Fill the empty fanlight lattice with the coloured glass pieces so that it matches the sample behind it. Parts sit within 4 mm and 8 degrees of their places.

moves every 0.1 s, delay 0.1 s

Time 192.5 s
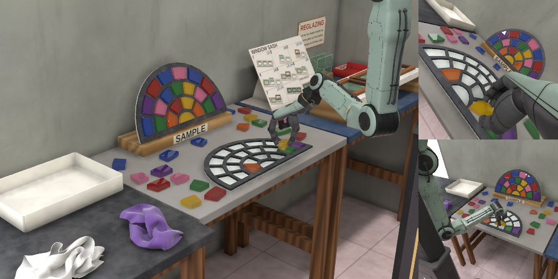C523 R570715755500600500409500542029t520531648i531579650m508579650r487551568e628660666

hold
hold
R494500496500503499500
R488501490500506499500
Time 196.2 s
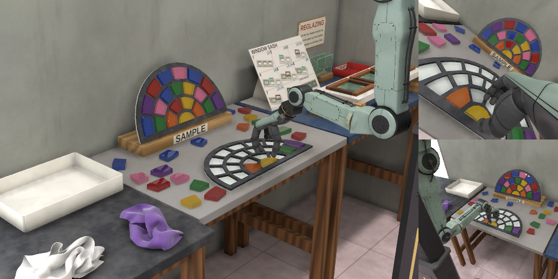C523 R552718741501600498426502567049t520522649i531590650m508590650r487549574e635659662

R455483482500503500500m500505500r500500503
R447488478500504500500
R443492476500504501500r500500501
R441496476500504501500
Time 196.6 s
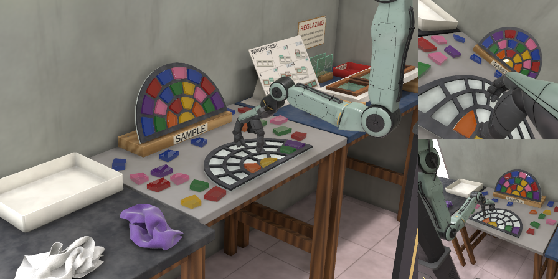C523 R533710734502600499429502571065t520514649i531598650m508598650r487548579e629660670

R440498475500504501500
R439501475500505501500
R439504475500505501500
R442508475500504501500
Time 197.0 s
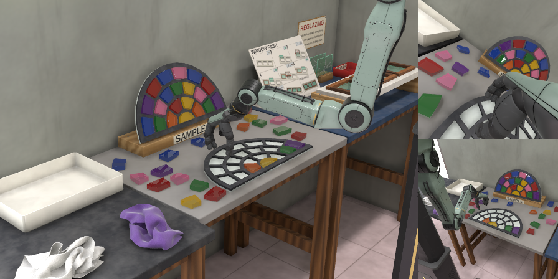C523 R506710724501600499435501576065t520514649i531598650m508598650r487548579e610659677

R445510477500504501500
R453513481500503501500
R463515484500502501500
R475516489500502501500
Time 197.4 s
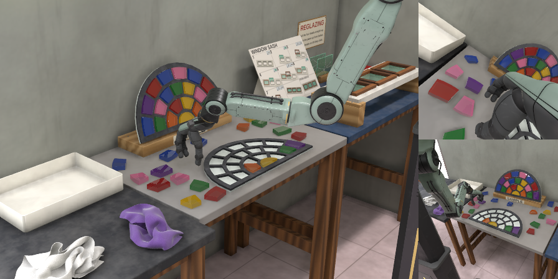C523 R482714714501600500440501580065t520514649i531598650m508598650r487548579e588653678

R486514495
R495511499
R499507500
hold
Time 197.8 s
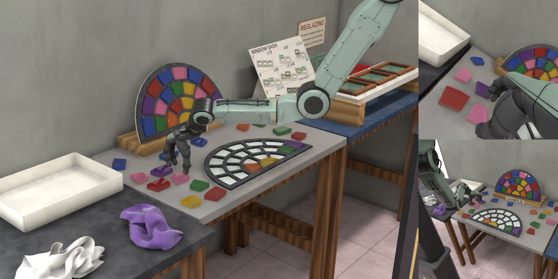C523 R474720711501600500441501581065t520514649i531598650m508598650r487548579e579649678

hold
R501513500
R500523500
R500520500
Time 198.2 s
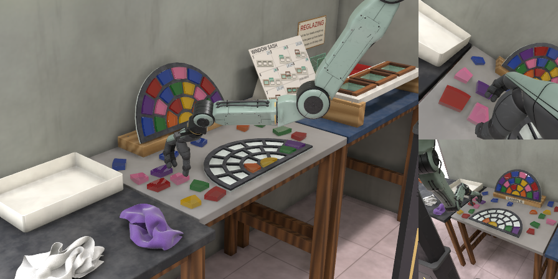C523 R474723711500600500441501581065t520514649i531598650m508598650r487548579e579648678

R500510500
R501505500
hold
hold
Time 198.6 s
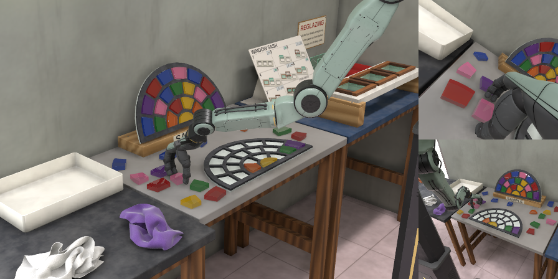C523 R474729711500600500441500581065t520514649i531598650m508598650r487548579e577648678

hold
R500500500t500502500i500498500m500498500
Rt500506500i500495500m500495500
R500499500t500509500i500491500m500491500
Rt500511500i500489500m500490500
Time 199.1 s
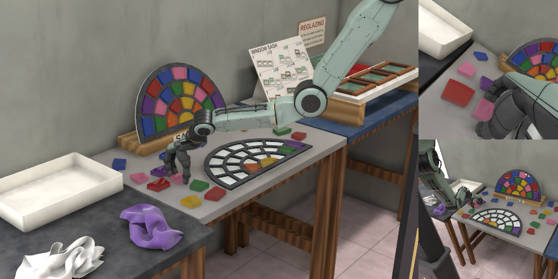C523 R474729711500600500441500581058t520517649i531594650m508595650r487548579e577648678

Rt500510500i500494500m500495500
Rt500498500i500495500m500501500
Rt500502499i499498499m500497499
Rt500507498i499496499m500494498r500501497
Rt501514498i499495499m500492498r500500496
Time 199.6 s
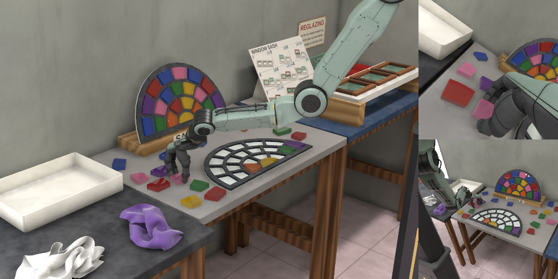C523 R474729711500600500441500581047t520522649i531586650m508590650r487548579e577648678

Ri500495499
R500499500t500514498i500493499m500493499r500500497
R500496500m500492499r500500497
R500492500r500500497
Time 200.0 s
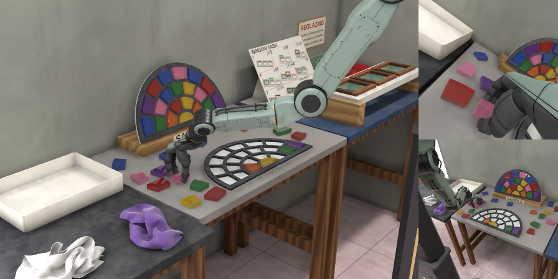C523 R474729711500600500441500581044t520524649i531585650m508589650r487548575e577648678

R500485500m500492498r500501497
R501479501500499500500r500501497
R506478505500495500500
R512479510500491500500r500501497
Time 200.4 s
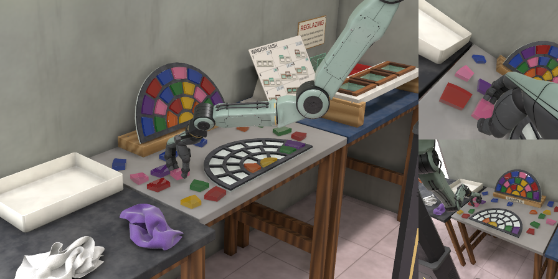C523 R474723711500600500441500580044t520524649i531585650m508588650r487549571e579649678

R520483515500485499500
R526486519500480499500
R528490521499478500500r500502499
R527492522499479500500
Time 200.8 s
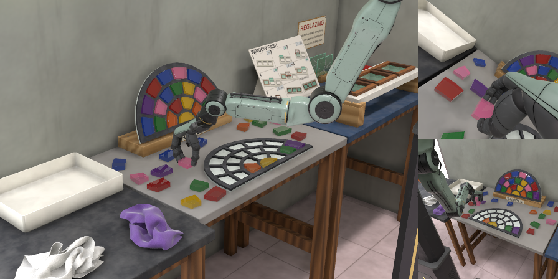C523 R482715717501600500424501566044t520524649i531585650m508588650r487550568e591654680

R526494521500479499500
R527495521500479499500
R527496521500479499500
R527496521500478499500
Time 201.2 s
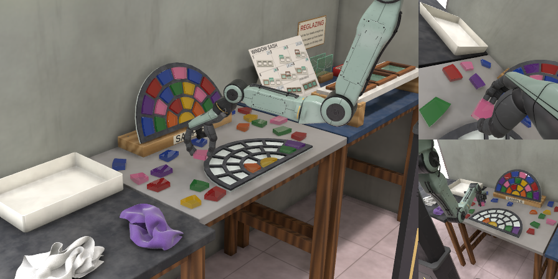C523 R496712727501600500406501534044t520524649i531585650m508588650r487552568e603657684

R529497522500477499500
R530498523500477499500
R530499523500477498500
R531499524500475498500
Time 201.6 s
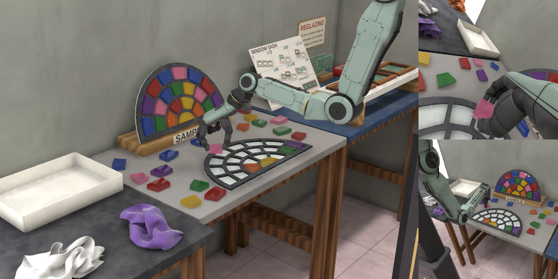C523 R507711735502600501400501504044t520524649i531585650m508588650r487552568e606657687

R533500526500474498500
R536501528500472498500
R538502529500470498500
R539502530500470498500
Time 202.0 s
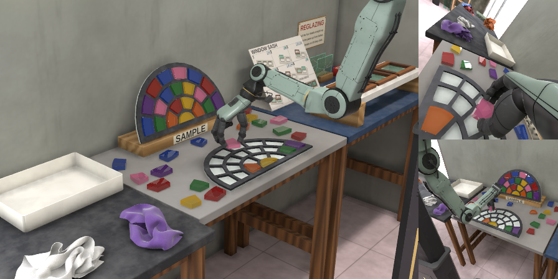C523 R522711746502600503407503464044t520524649i531585650m508588650r487552568e605655696

R539503530500470497500
R539504529500470497500
R538506529500470498500
R538508529501470498500
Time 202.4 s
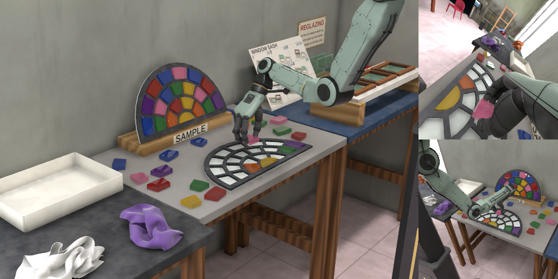C523 R540712759501600504432504426044t520524649i531585650m508588650r487552568e602650710

R537510528501472497500
R531511523501477497500
R523512517501482498500
R514512510501488498500
